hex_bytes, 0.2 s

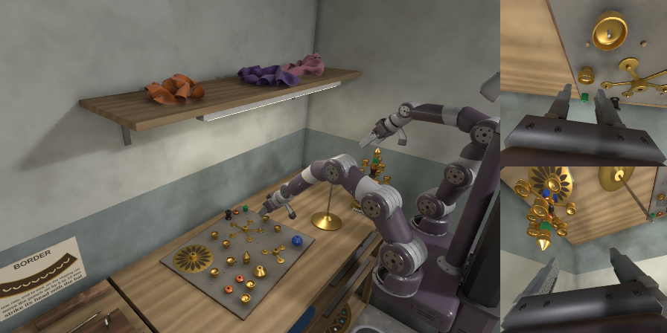R 539 465 1241, -34 79 51, -83 0 -55, 94. L 85 779 1156, -39 79 47, -78 0 -63, 45. Base. Camera 843, 1 43 90, 100 -2 0

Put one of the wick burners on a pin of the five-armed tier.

80080080080080080000086880287080080080085D800800800
